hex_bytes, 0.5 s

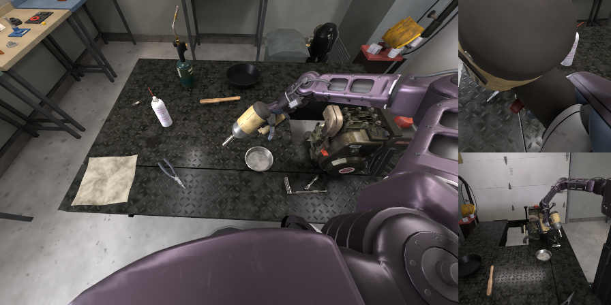R 96 456 338, -24 81 -53, -81 12 57, 35, tips 13 -7 102, 17 60 102, 4 22 63, -8 22 63, -15 27 70. Base. Head -12 60. Camera 809, 0 87 49, 100 0 0

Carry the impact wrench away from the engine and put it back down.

94E9A4B174D0B5A7E98EB800800800800800800800800800800800800800800800800800800800800
